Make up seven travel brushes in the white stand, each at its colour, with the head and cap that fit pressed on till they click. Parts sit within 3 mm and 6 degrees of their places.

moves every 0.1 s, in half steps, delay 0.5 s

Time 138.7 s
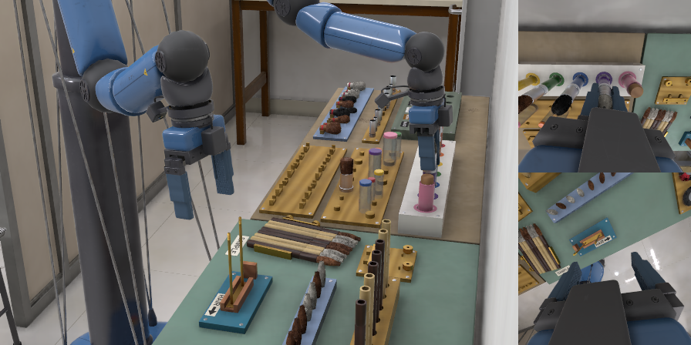C524 R478632520510599493446500416094e432602585 L583654608510599495457500410023e520582663

hold
hold
hold
hold
hold
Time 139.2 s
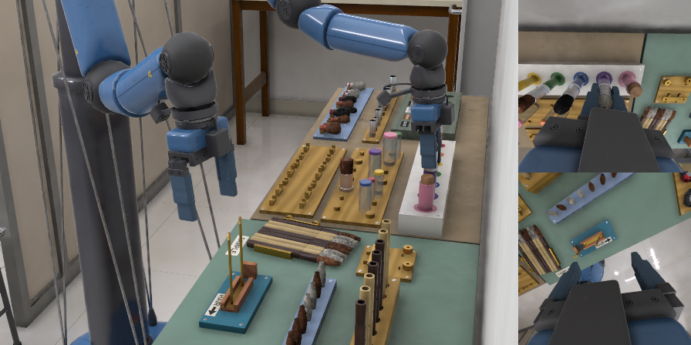C524 R480632519510599493446500416094e432602585 L584653608508600496457500410023e519582663

hold
L499506501
L499512501500500500511
L499510501
L499504501
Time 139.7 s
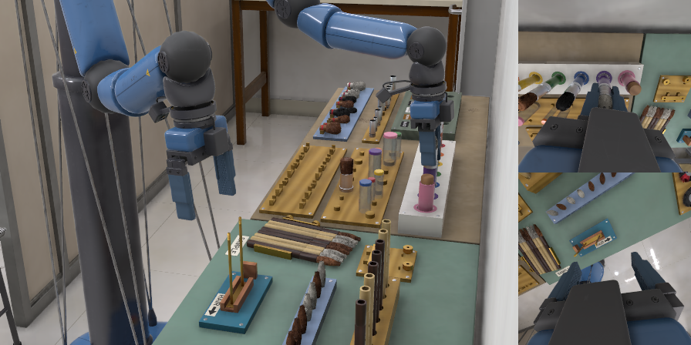C524 R479632520510599493445500416094e432602585 L584652608509599495457500410023e519582663

L499502501
hold
hold
hold
hold
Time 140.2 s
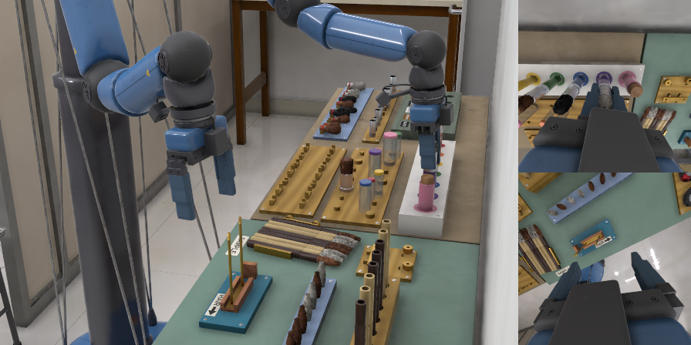C524 R479632520510599493446500416094e432602585 L584654608509599495457499410023e519582663

hold
L487496506
L468492515500500500505
L445492531500498497500
L427490544497494494500
